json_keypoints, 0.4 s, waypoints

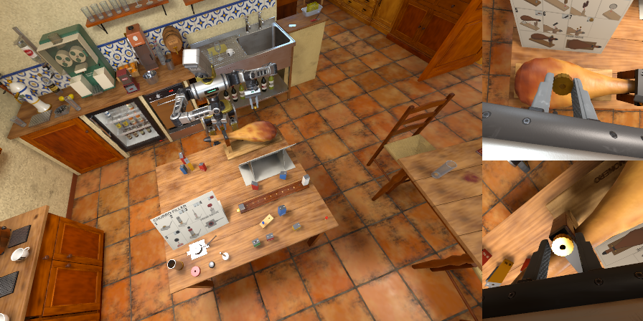R 393 -21 271, 0 0 -100, 35 94 0, 38. L 430 248 412, 50 -7 -87, -13 -99 0, 27. Base. Camera 1491 -58 1421, -55 6 -83, 31 94 -14
{"right": {"points": [393.3, -21.0, 391.2, 382.9, -48.0, 271.2, 403.1, 6.4, 271.2]}, "left": {"points": [370.9, 256.3, 515.5, 427.2, 224.5, 411.7, 433.5, 271.1, 411.5]}, "base": [0.0, 0.0, 0.000]}

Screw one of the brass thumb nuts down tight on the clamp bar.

{"right": {"points": [393.6, -20.7, 390.9, 407.1, -46.2, 270.9, 379.2, 4.6, 270.9]}, "left": {"points": [370.7, 256.2, 515.7, 428.9, 237.9, 411.8, 431.5, 257.7, 411.8]}, "base": [-0.1, 0.0, 0.000]}
